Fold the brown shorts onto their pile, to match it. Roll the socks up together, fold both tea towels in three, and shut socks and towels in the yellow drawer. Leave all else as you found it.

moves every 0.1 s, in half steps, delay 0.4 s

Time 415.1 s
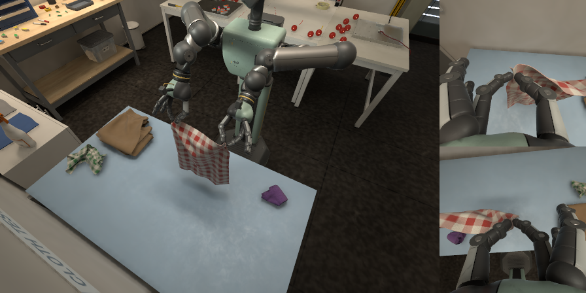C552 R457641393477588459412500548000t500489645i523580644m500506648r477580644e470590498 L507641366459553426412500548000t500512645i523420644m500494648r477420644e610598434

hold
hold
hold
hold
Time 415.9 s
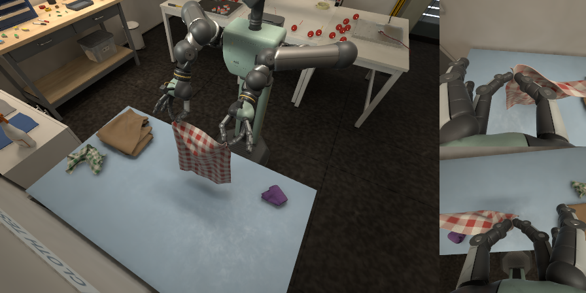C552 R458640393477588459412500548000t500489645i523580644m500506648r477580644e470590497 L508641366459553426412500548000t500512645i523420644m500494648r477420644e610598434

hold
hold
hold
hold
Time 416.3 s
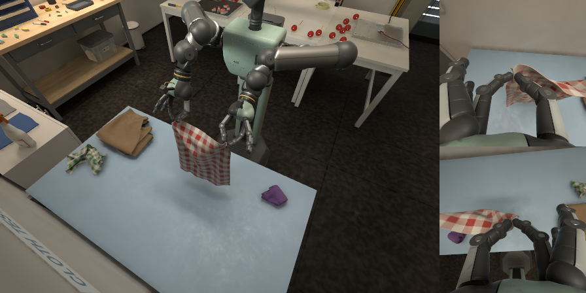C552 R458640393477588459412500548000t500489645i523580644m500506648r477580644e470590497 L508641366459553426412500548000t500512645i523420644m500494648r477420644e610598434

hold
hold
hold
hold
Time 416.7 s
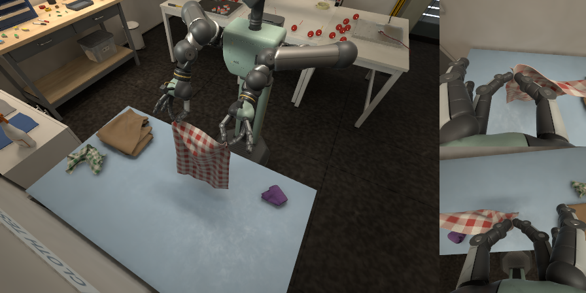C552 R458640393477588459412500548000t500489645i523580644m500506648r477580644e470590497 L508641366459553426412500548000t500512645i523420644m500494648r477420644e610598434

hold
hold
hold
hold
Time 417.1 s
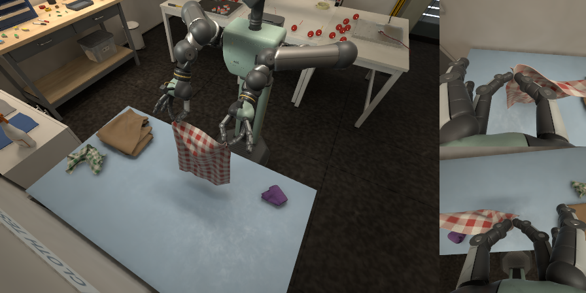C552 R458640393477588459412500548000t500489645i523580644m500506648r477580644e470590497 L508641366459553426412500548000t500512645i523420644m500494648r477420644e610598434

hold
hold
hold
hold
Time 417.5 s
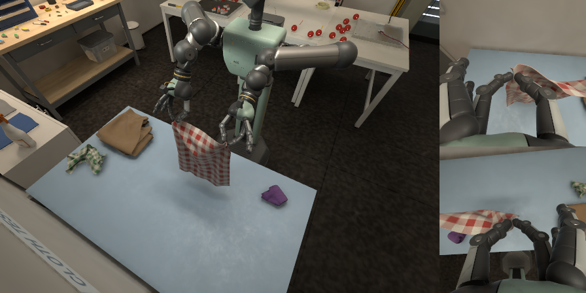C552 R458640393477588459412500548000t500489645i523580644m500506648r477580644e470590497 L508641366459553426412500548000t500512645i523420644m500494648r477420644e610598434

hold
hold
hold
hold
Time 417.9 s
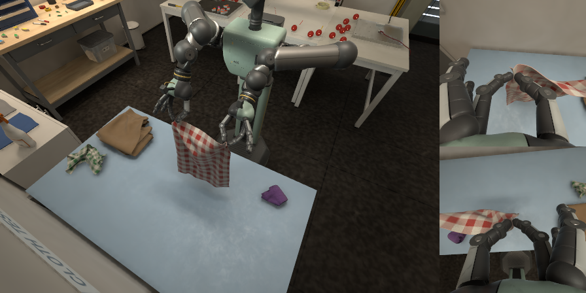C552 R458640393477588459412500548000t500489645i523580644m500506648r477580644e470590497 L508641366459553426412500548000t500512645i523420644m500494648r477420644e610598434

hold
hold
hold
hold
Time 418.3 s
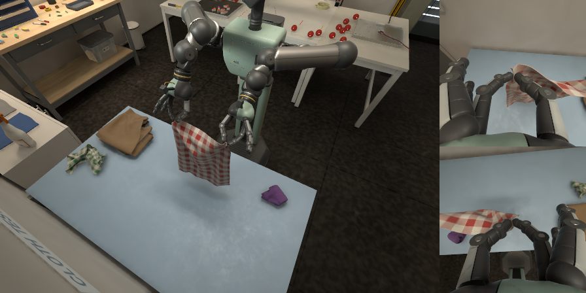C552 R458640393477588459412500548000t500489645i523580644m500506648r477580644e470590497 L508641366459553426412500548000t500512645i523420644m500494648r477420644e610598434

hold
hold
hold
hold
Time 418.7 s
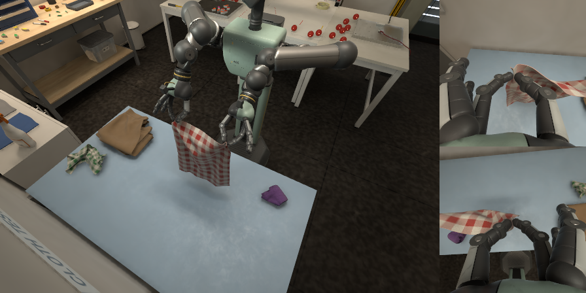C552 R458640393477588459412500548000t500489645i523580644m500506648r477580644e470590497 L508641366459553426412500548000t500512645i523420644m500494648r477420644e610598434

hold
hold
hold
hold
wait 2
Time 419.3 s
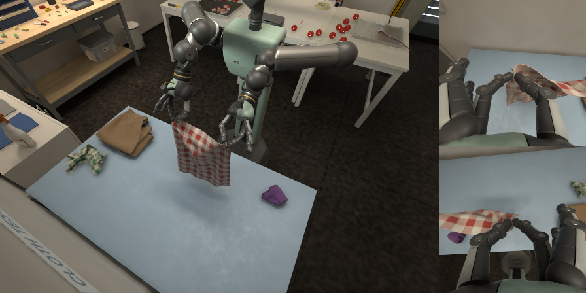C552 R458640393477588459412500548000t500489645i523580644m500506648r477580644e470590497 L508641366459553426412500548000t500512645i523420644m500494648r477420644e610598434

R490500501 L491498499
R477502496497500501500 L480500495
R466506491496500502500 L468504488
R459510487496500502500 L461508483
R460512485495500501500 L461512483
R463514485495500501500 L465514484
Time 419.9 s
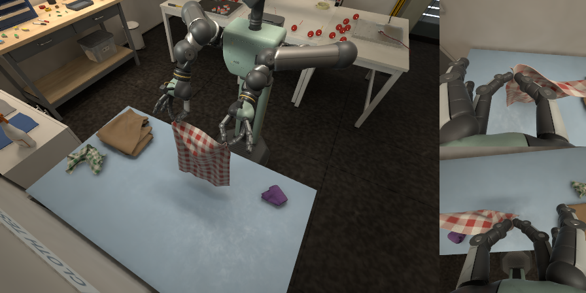C552 R457641393477588459412500548000t500489645i523580644m500506648r477580644e470591497 L507641366459553426412500548000t500512645i523420644m500494648r477420644e608598433

R464516486496500502500 L465514484
R467518485496500502500 L466514482
R466522482495500501500 L465520481
R466526482495500501500 L466524482
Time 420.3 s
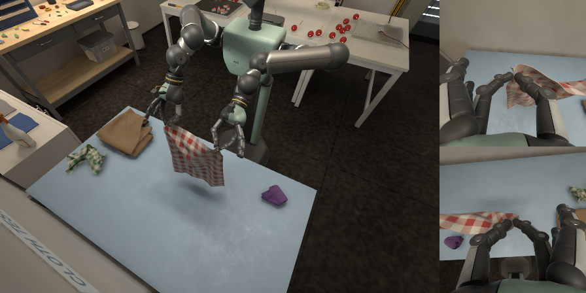C552 R448643389476586456412500548000t500489645i523580644m500506648r477580644e467594495 L499644361459553426412500548000t500512645i523420644m500494648r477420644e599600432

R476526490 L478526489
R491528504 L493528500
R506526520503500499500 L508526519
R517526534505500499500 L517526534
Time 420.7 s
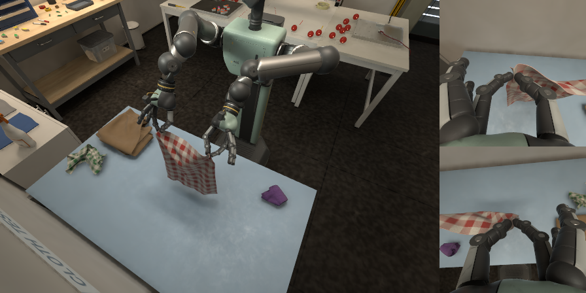C552 R441648384475585453412500548000t500489645i523580644m500506648r477580644e466599492 L491648356459553426412500548000t500512645i523420644m500494648r477420644e591603430

R520526540507500497500 L521526538
R520528540508500495500 L519528537501500498500
R518530536508500495500 L517530534
R517532534505500496500 L515532533
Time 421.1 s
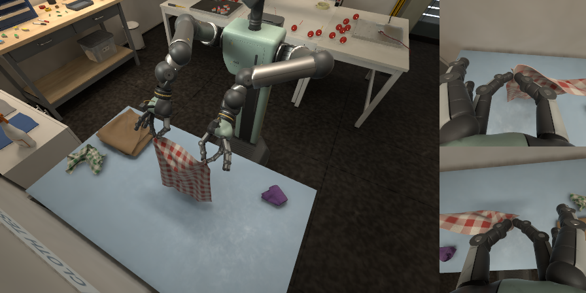C552 R439654385475585454412500548000t500489645i523580644m500506648r477580644e461599494 L490654357459553425412500548000t500512645i523420644m500494648r477420644e592605429

R514530532505500496500 L516530531501500498500
R515530533507500497500 L517528534503500499500e507502500
R517530534507500497500 L515528533503500499500
R517530534507500497500 L516528531
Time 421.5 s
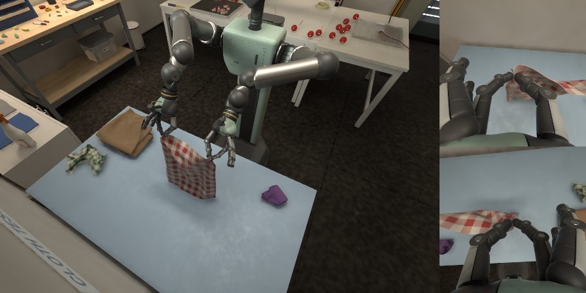C552 R444662393477588459412500548000t500489645i523580644m500506648r477580644e455598498 L495662366459553426412500548000t500512645i523420644m500494648r477420644e596606428

R514530532507500497500 L516530531501500498500
R516530531505500496500 L516530531
R516528531505500496500 L516528531503500499500
R516528531507500497500 L516528531
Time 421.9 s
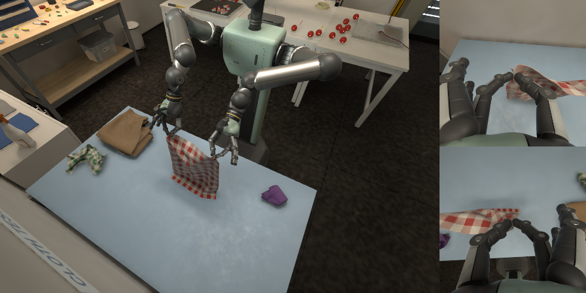C552 R447667399479590462412500548000t500489645i523580644m500506648r477580644e451598501 L498668371460554426412500548000t500512645i523420644m500494648r477420644e599607428

R515530533507500497500 L516528531501500498500
R515530533505500496500 L516528531502500497500
R516528531505500496500 L515528533504500498500
R515528533507500497500 L515528533
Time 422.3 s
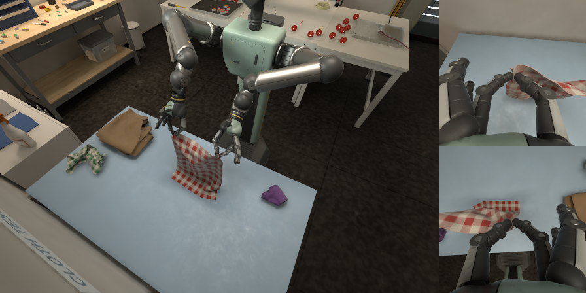C552 R451675406482592467412500548000t500489645i523580644m500506648r477580644e447599502 L502675378460556427412500548000t500512645i523420644m500494648r477420644e601609427

R515528533 L516528531503500499500
R516528531504500498500 L518528532
R516528531505500496500 L517528534502500497500
R515528533507500497500 L515528533
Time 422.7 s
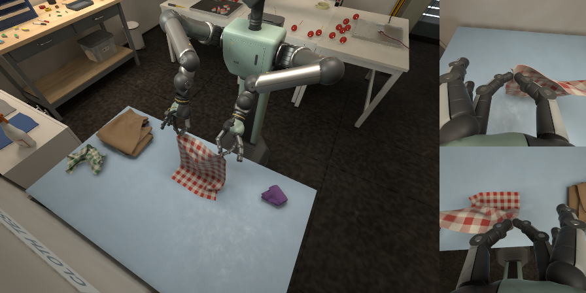C552 R454681411484594470412500548000t500489645i523580644m500506648r477580644e444601504 L505681384460557428412500548000t500512645i523420644m500494648r477420644e602611427

R517530534 L515528533503498499500e492504498
R516530531504500498500 L516528531503500499500
R516528531505500496500 L516528531503500499500
R516528531505500496500 L518530532504500498500
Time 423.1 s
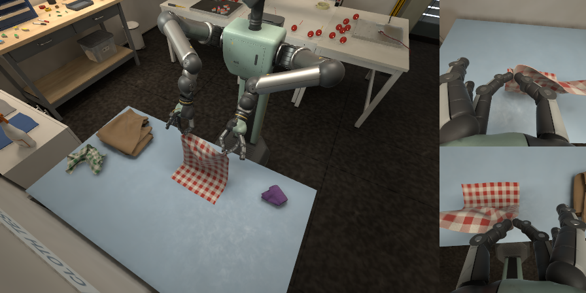C552 R458688418485595473412500548000t500489645i523580644m500506648r477580644e441603505 L509688391461559429413500548000t500512645i523420644m500494648r477420644e602613426

R516528531507500497500 L515528533
R516530531 L515528533501500498500
R516530531504500498500 L515530530504500498500
R516530531504500498500 L516530531
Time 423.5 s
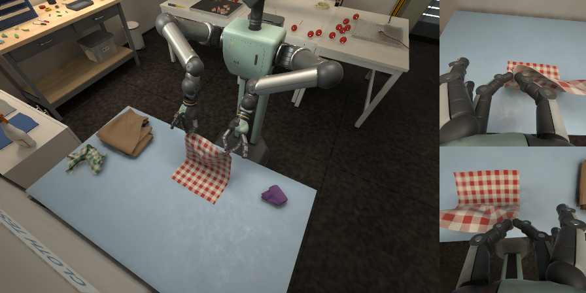C552 R461694424487596476412500548000t500489645i523580644m500506648r477580644e438605505 L512695397462561430412500548000t500512645i523420644m500494648r477420644e601614425

R515530530504500498500 L516528531504498498500
R515530530504500498500 L516530531505498496500
R515530530505500496500 L515530530505500496500
R516530531505500496500 L515530530504500498500
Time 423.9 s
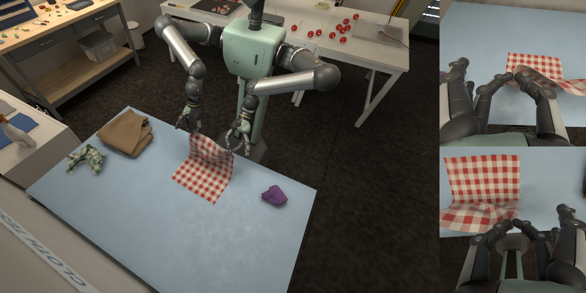C552 R465702431489597480413500548000t500489645i523580644m500506648r477580644e436608505 L516702404462563432413500548000t500512645i523420644m500494648r477420644e599616424

R516532531505500499500 L516530531504500498500e486510496
R515530530505500499500 L516530531504500498500e483510497
R515530530504500498500 L515530530504500498500e484514495
R515530530504500498500 L515530530504500498500
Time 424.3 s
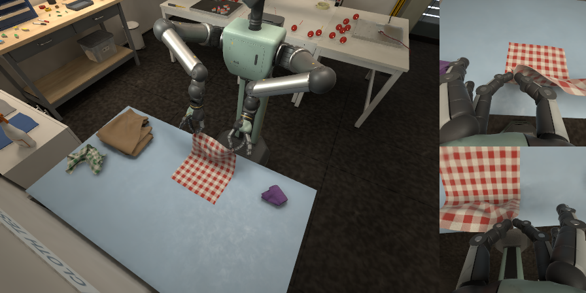C552 R468708437491598483412500548000t500489645i523580644m500506648r477580644e434611505 L519708409464566434412500548000t500512645i523420644m500494648r477420644e595619423

R512524523 L512524523504500498500
R510516515501500498500 L509516517
R505506508501500498500
R502500504 L501500505
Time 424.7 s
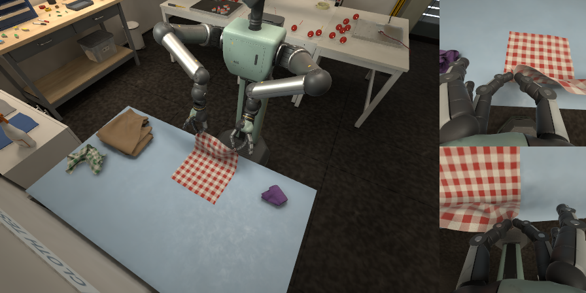C552 R472716444493599487413500548000t500489645i523580644m500506648r477580644e433614504 L523716416465569436412500548000t500512645i523420644m500494648r477420644e591622423

R501498503
hold
hold
hold
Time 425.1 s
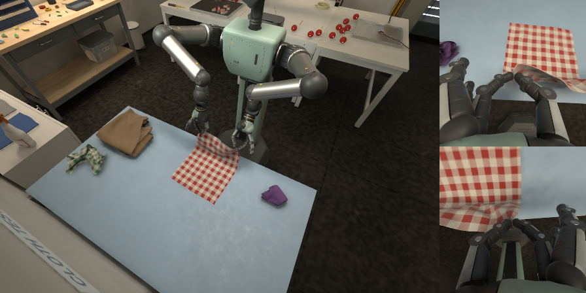C552 R473718446493599488413500548000t500489645i523580644m500506648r477580644e433616504 L524718418465569437412500548000t500512645i523420644m500494648r477420644e590623422

R500498500
hold
hold
R502500501
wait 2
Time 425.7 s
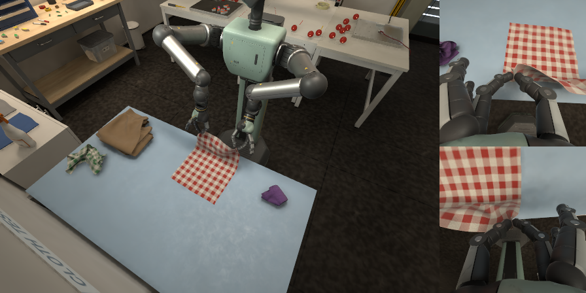C552 R473718445493599488413500548000t500489645i523580644m500506648r477580644e433616504 L524718418465569437412500548000t500512645i523420644m500494648r477420644e590623422

hold
hold
hold
hold
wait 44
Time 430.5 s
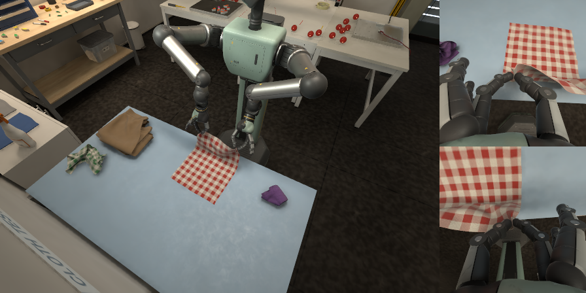C552 R473719445493599488412500548000t500489645i523580644m500506648r477580644e433616504 L524718418465569437412500548000t500512645i523420644m500494648r477420644e590623422

hold
hold
hold
hold
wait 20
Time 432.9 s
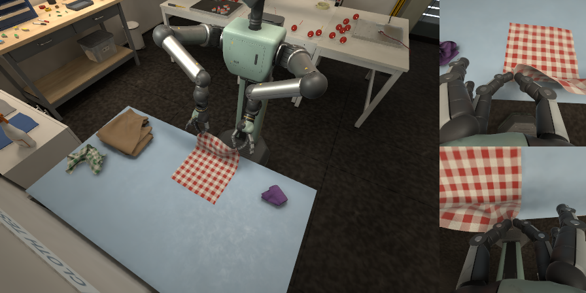C552 R473719445493599488412500548000t500489645i523580644m500506648r477580644e433616504 L524718418465569437412500548000t500512645i523420644m500494648r477420644e590623422

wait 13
R498500496503500499500 L498502496504500498500
R493502491504500498500 L493504489507500497500
R492506486505500496500 L491506480509500496500
R490508482507498497500 L488508477513500494500
R486510480507498497500 L485508475514500492500
R486512480508500495500 L485510475514500492500
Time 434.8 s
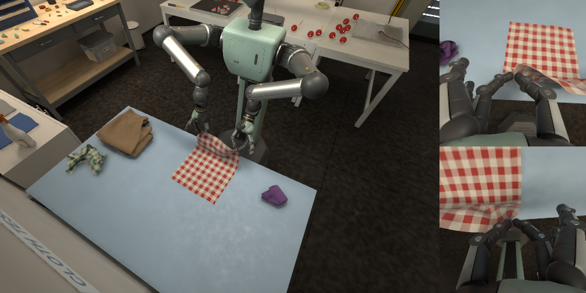C552 R472719444495599490413500548000t500489645i523580644m500506648r477580644e433616503 L523719416467572439412500548000t500512645i523420644m500494648r477420644e592623422

R488512481509500496500 L487510476513500494500
R488512481509500496500 L487512476513500494500
R488514481507500497500 L487514476513500494500
R485516482507500497500 L487516476514502492500
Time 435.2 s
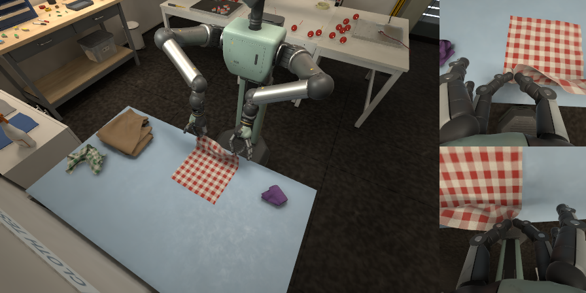C552 R470721439497600495412500548000t500489645i523580644m500506648r477580644e435619501 L520722411471579446412500548000t500512645i523420644m500494648r477420644e597624422

R486518480508500495500 L486516477514502492500
R486520480508500495500 L487518478514500492500
R487520483507500497500 L487518478513500494500
R487520483507500497500 L488520477513500494500
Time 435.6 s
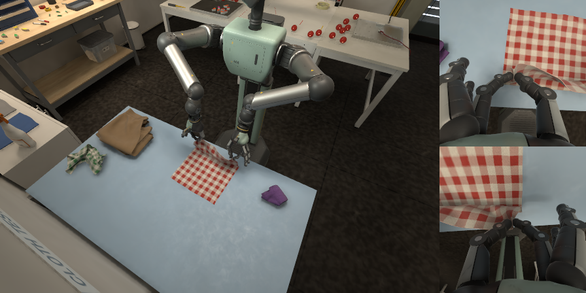C552 R467725434501600502412499548000t500489645i523580644m500506648r477580644e439622497 L517726404476586456412500548000t500512645i523420644m500494648r477420644e597626422

R489520484505500496500 L487520478513500494500
R489520484505500496500 L489520479511500493500
R488522486507500497500 L491522480511500493500
R489524487507500497500 L490524482510500495500
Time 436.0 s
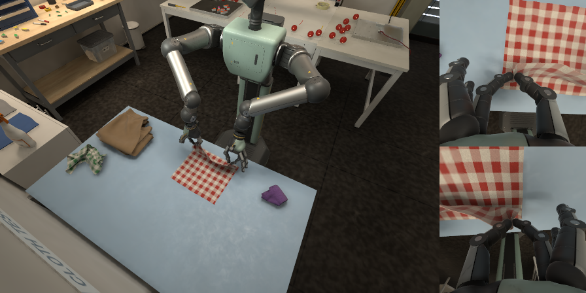C552 R464730431503600507412499548000t500489645i523580644m500506648r477580644e444627492 L515730400480591464412500548000t500512645i523420644m500494648r477420644e593628421

R491524488507500497500 L490524482509500496500
R491526488507500497500 L490526482510500495500
R492526490504500498500 L491528483509500493500
R491526492504500498500 L491526483508500495500
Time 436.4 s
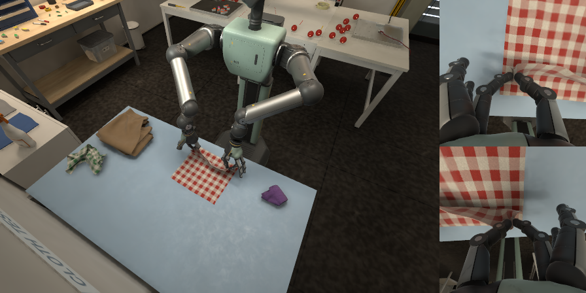C552 R462735427506599512412500548000t500489645i523580644m500506648r477580644e450632487 L512736395484595472412500548000t500512645i523420644m500494648r477420644e588631421

R491520495504500498500 L493520489507500497500
R498512496503500499500 L495514492504500498500
R500504500
L499500502501500498500
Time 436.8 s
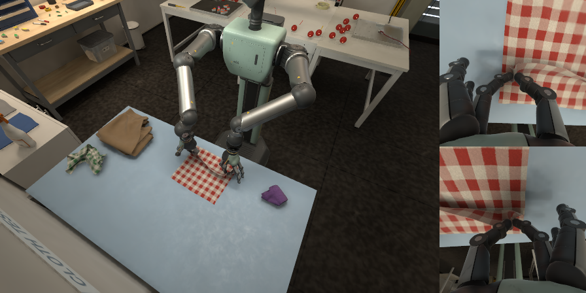C552 R459742424509598517412500548000t500489645i523580644m500506648r477580644e458640483 L510743390489597480412500548000t500512645i523420644m500494648r477420644e581636421

hold
L500498504500500500500
L501498503
hold
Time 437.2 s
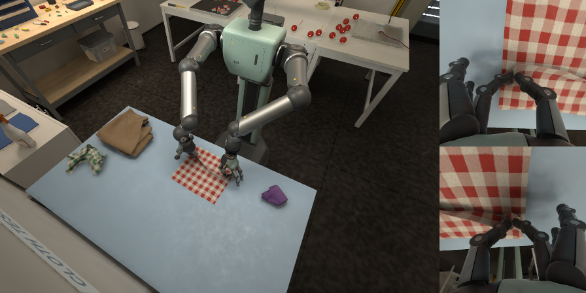C552 R459743423509598518412499547000t500489645i523580644m500506648r477580644e462643481 L510744390490598482412500548000t500512645i523420644m500494648r477420644e579637421

hold
R500500507
hold
R500498507
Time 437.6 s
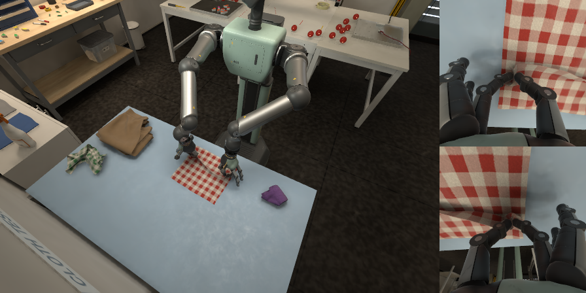C552 R459743423509598518412499548000t500489645i523580644m500506648r477580644e462643481 L510744390490598482412500548000t500512645i523420644m500494648r477420644e579637421

hold
hold
hold
hold
hold
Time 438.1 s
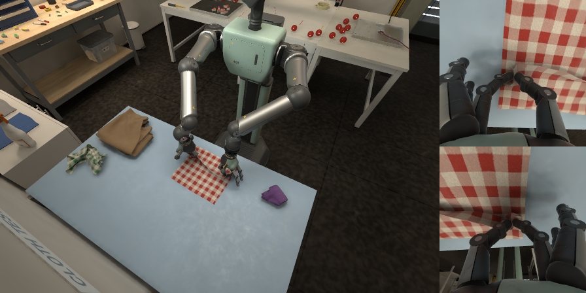C552 R459743423509598518412500548000t500489645i523580644m500506648r477580644e461643482 L510744390490598482412500548000t500512645i523420644m500494648r477420644e579637421

hold
hold
hold
hold
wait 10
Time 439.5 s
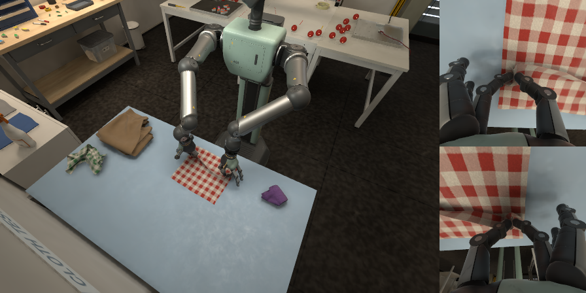C552 R459743423509598518412499548000t500489645i523580644m500506648r477580644e461643482 L510744390490598482412500548000t500512645i523420644m500494648r477420644e579637421

hold
hold
hold
hold
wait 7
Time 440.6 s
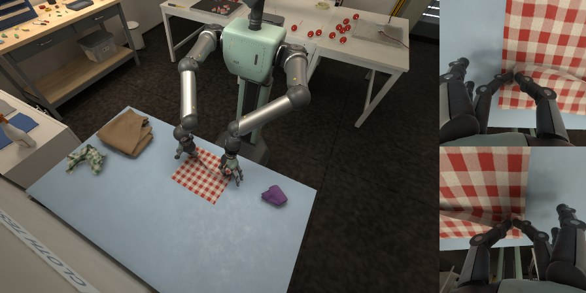C552 R459743423509598518412499548000t500489645i523580644m500506648r477580644e461643482 L510744390490598482412500548000t500512645i523420644m500494648r477420644e579637421

hold
hold
hold
hold
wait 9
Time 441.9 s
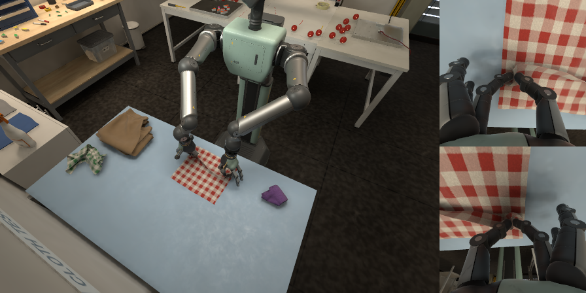C552 R459743423509598518412499548000t500489645i523580644m500506648r477580644e461643482 L510744390490598482412500548000t500512645i523420644m500494648r477420644e579637421

hold
hold
hold
hold
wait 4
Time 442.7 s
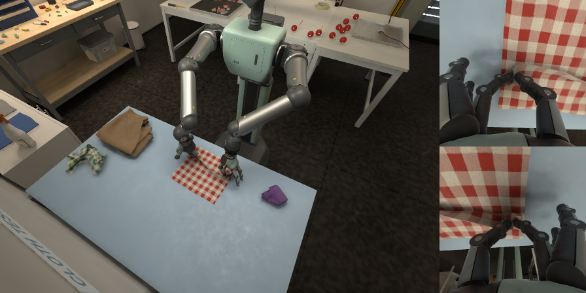C552 R459743423509598518412499548000t500489645i523580644m500506648r477580644e461643482 L510744390490598482412500548000t500512645i523420644m500494648r477420644e579637421

hold
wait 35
R499500502 L498500499
R495502497 L498502496501500498500
R491504492498502499500 L497502493503500499500
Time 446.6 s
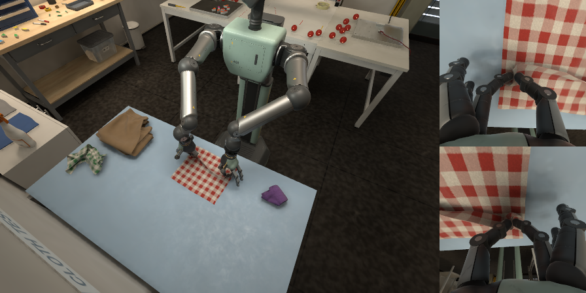C552 R459743423509598518412499548000t500489645i523580644m500506648r477580644e461643482 L510744390490598482412500548000t500512645i523420644m500494648r477420644e579637421

R490504489497502501500 L495504490503500499500
R490506489 L493504491
R490506489497500501500 L493504491501500498500
R492502493 L495504492
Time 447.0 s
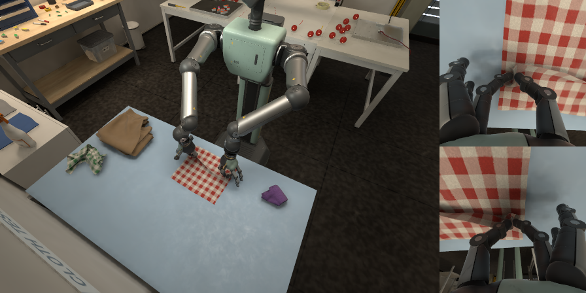C552 R458744421510598518412500548000t500489645i523580644m500506648r477580644e463645481 L509745389490598483412500548000t500512645i523420644m500494648r477420644e577638422

R495500497497500501500 L498502496501500498500
hold
R500498504
hold
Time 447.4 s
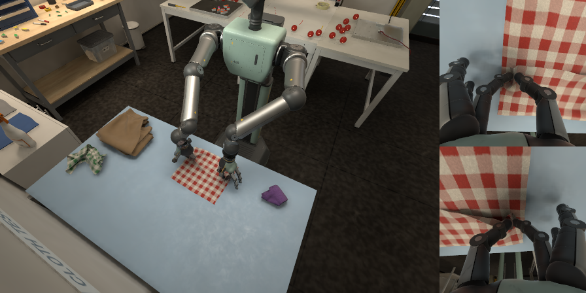C552 R456745418509598516412500548000t500489645i523580644m500506648r477580644e468649480 L508746386491598484412500548000t500512645i523420644m500494648r477420644e574639422

hold
hold
hold
hold
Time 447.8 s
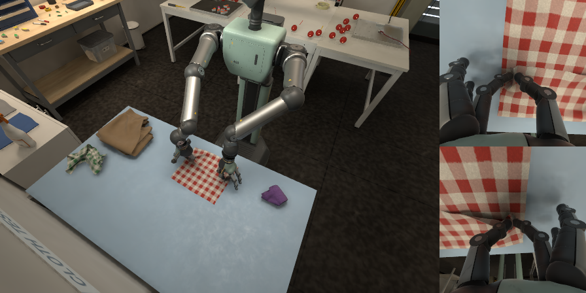C552 R456745417509598516412500548000t500489645i523580644m500506648r477580644e468649480 L508747386492598485412500548000t500512645i523420644m500494648r477420644e574639422

hold
Rt500505498i500504498m500491495r500504498 Lt500495498i500496498m500509496r500496498
Rt500497499i500513493m500502498r500513492 Lt500502499i500487493m500498498r500487493
Rt500490500i500517490m500512499r500516490 L499498502502500501500t500509500i500481488m500488499r500485491
R500496504t500488500i500515490m500514499r500516490 Lt500511499i500483489m500485499r500487491
R500496504499500502500t500489500i500509493m500513500r500513490 Lt500510500i500488491r500488491
Rt500494500i500506495m500507500 L500496504t500505500
R499496506i500504496
R496494502497500501500 L499492502i500498498r500497498
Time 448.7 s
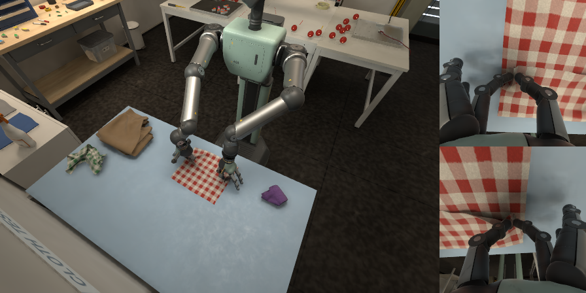C552 R455745417509598516412500548013t500483645i523596635m500514647r477595635e468649479 L508747385491599485412500548014t500517645i523403634m500486646r477407636e574640422

R497490498496500502500i500503497 L500490500
R497488498496500502500 L498488499
R497486498495500501500 L498486499
R493482496493500503500e495494501 L496480495497500501500
